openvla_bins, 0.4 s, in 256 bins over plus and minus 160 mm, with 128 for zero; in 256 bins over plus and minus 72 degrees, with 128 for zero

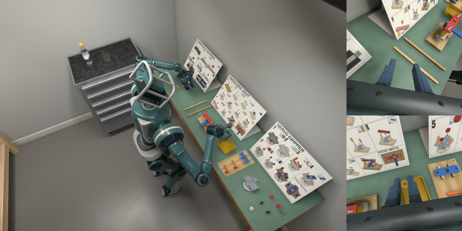R 385 126 1461, 68 17 72, 42 71 -57, 16. L 167 -234 1763, 62 73 29, -57 68 -46, 37. Base. Camera 1427, -6 -60 -80

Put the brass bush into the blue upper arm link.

72 78 173 128 128 128 0 128 128 128 128 128 128 85 128 128 128
